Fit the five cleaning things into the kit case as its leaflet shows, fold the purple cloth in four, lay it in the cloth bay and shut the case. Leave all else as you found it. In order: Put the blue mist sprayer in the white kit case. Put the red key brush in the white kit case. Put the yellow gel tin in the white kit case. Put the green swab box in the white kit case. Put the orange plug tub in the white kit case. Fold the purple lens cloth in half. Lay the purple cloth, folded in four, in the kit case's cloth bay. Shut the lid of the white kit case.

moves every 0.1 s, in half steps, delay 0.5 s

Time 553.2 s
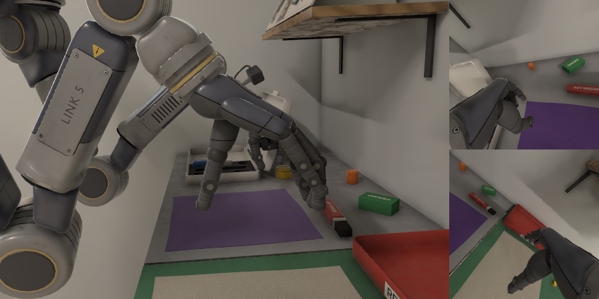C513 R506536347500600500600500506096t515488623i521606624m504606625r487607622l472604602e441550351 L522551436510599487419500442025t515481624i515426626m506456574r490460566l479461559e436552423

L540496430508536501500
L537496431508534501500
L535504437507530499500
L528512447507526499500
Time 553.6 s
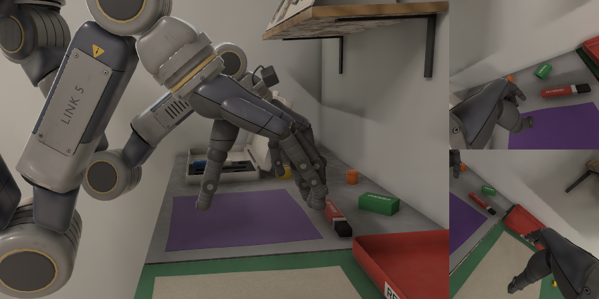C513 R506536347500600500600500506096t515488623i521606624m504606625r487607622l472604602e441550351 L531550421503600491406500465025t515481624i515426626m506456574r490460566l479461559e443548420

L516518466504518500500
L507522483500508500500
L500516494
hold
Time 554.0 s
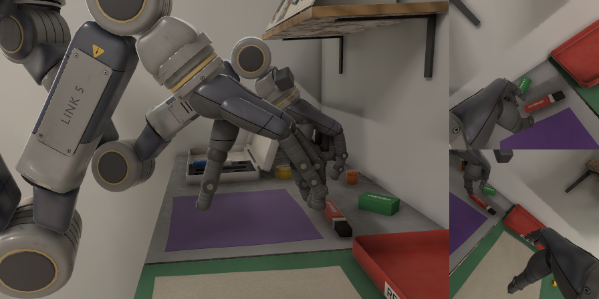C513 R506536347500600500600500506096t515488623i521606624m504606625r487607622l472604602e441550351 L540550406500600498400500491025t515481624i515426626m506456574r490460566l479461559e450543417

L499498502501500498500
hold
hold
hold
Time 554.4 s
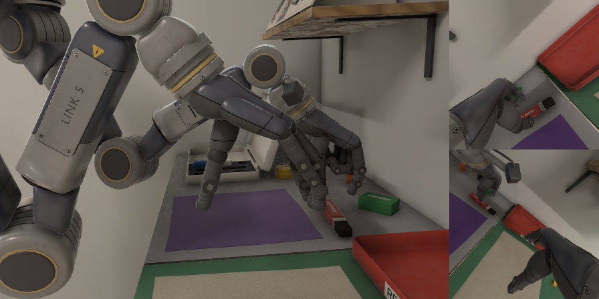C513 R506537347500600500600500506096t515488623i521606624m504606625r487607622l472604602e441550351 L543554399499600500400499502025t515481624i515426626m506456574r490460566l479461559e452541416

hold
hold
L497498501
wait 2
L497510501
L497522501
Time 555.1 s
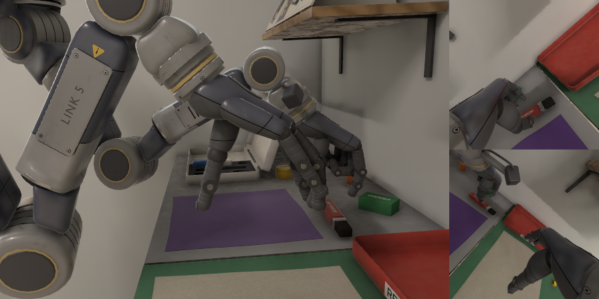C513 R506536347500600500600500506096t515488623i521606624m504606625r487607622l472604602e441550351 L544554399500600500400500502025t515481624i515426626m506456574r490460566l479461559e452541416

L497534501
L497538501t500496500i500504500
L497532501t500495500i500505500
L497524501i500505500
Lt500496500i500505500
Lt500496500i500505500
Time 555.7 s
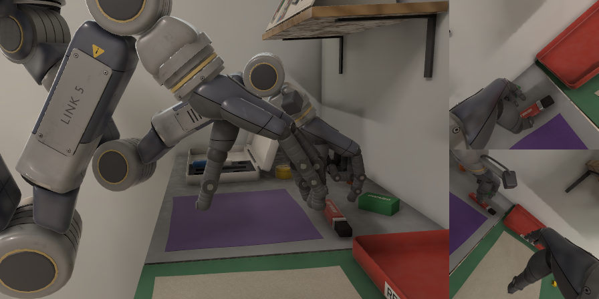C513 R506536347500600500600500506096t515488623i521606624m504606625r487607622l472604602e441550351 L543558399500600500400500502025t515481624i515426626m506456574r490460566l479461559e451542416

Lt500496500i500505500
Lt500496500i500506500
Lt500496500i500506500
Lt500496500i500506500
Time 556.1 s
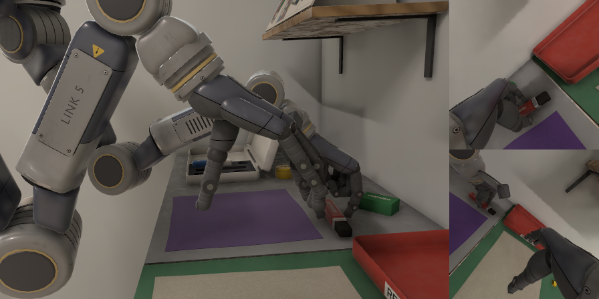C513 R506536347500600500600500506096t515488623i521606624m504606625r487607622l472604602e441550351 L543564399500600500400500502018t515476624i515431626m506456574r490460566l479461559e448544417

Lt500497499i500504499
L500500500t500492498i501509497m500500499r500499498l500500499
Lt501487496i502513495m500500497r500500497l500500497
Lt501485496i502514495l501500497
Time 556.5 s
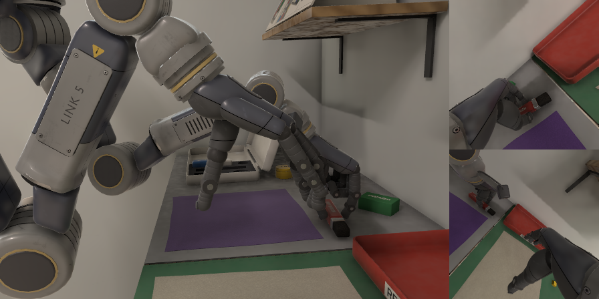C513 R506536347500600500600500506096t515488623i521606624m504606625r487607622l472604602e441550351 L543564399500600500400500502011t515472624i515437626m506456574r490460566l479461559e448544417

Lt501484495i502514495m500500497r500500497
Lm500500497r500500497l501499497
Lm500500497
Lt501485496m500500497r500500497
